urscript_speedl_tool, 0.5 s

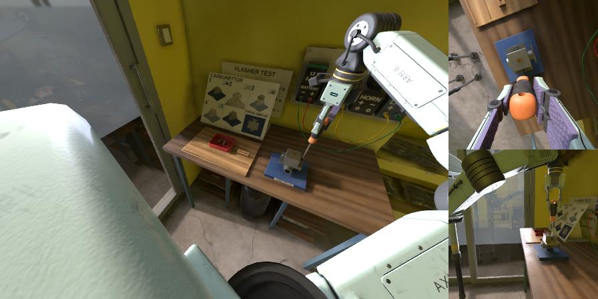R 318 288 415, -1 100 1, 73 0 69, 32. Base. Camera 1351, 0 69 72, 100 0 0

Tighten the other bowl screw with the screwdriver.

speedl(in_tool([-0.002, -0.002, 0.000, 0.02, -0.01, -2.24]), a=5)
rq_move(209)
set_base([0.000, 0.000, 0.000])
